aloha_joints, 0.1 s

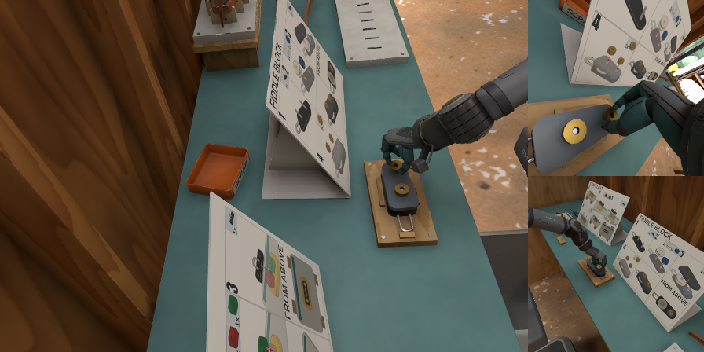R joints -41 19 -25 107 -36 49 95, 495 46 67, -1 0 -100, 58 -82 -1, 12, tips 13 21 105, 13 54 105, 5 36 55. Torso joints 463. Base. Camera 675 615 724, 10 -65 -76, -99 -2 -12
[-0.711, 0.330, -0.438, 1.873, -0.634, 0.864, 1.656, 0.15, 0.013, 0.021, 0.105, 0.013, 0.054, 0.105, 0.005, 0.036, 0.055, 0.463, 0.000, 0.000, 0.000]

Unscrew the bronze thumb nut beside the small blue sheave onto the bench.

[-0.558, 0.153, -0.377, 2.089, -0.637, 0.408, 1.036, 0.00, 0.014, 0.033, 0.102, 0.015, 0.043, 0.102, 0.005, 0.036, 0.054, 0.463, 0.000, 0.000, 0.000]
